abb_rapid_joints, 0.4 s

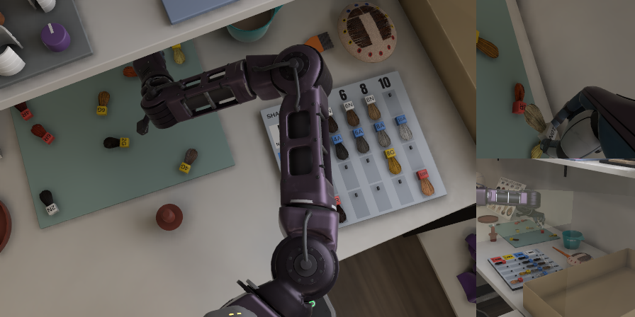R joints 85 55 -109 105 25 -73 71, 555 -310 77, 11 -46 -88, 98 -11 17, 7, tips 13 25 104, 13 53 105, 6 37 54, -8 33 49, -18 33 44. Torso joints 597. Base. Camera 128 -84 1130, 15 -17 -97, -75 -66 0
MoveAbsJ [85.1,55.3,-108.8,105.0,24.6,-73.3,71.0], vmax, fine, tool0;
g_MoveTo 7.2;
Set_thumb [12.8,25.3,104.0];
Set_index [13.3,53.1,105.3];
Set_middle [5.5,37.1,54.3];
Set_ring [-8.4,33.3,49.1];
Set_little [-17.7,33.0,44.1];
Set_torso [596.8];
Set_base [0.0,0.0,0.0];

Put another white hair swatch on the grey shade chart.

MoveAbsJ [82.1,79.6,-113.4,122.6,3.7,-60.7,63.8], vmax, fine, tool0;
g_MoveTo 0.0;
Set_thumb [13.5,35.6,101.4];
Set_index [14.7,42.1,102.1];
Set_middle [5.5,37.6,53.3];
Set_ring [-8.8,33.5,48.8];
Set_little [-17.7,34.0,43.3];
Set_base [0.1,0.0,0.0];
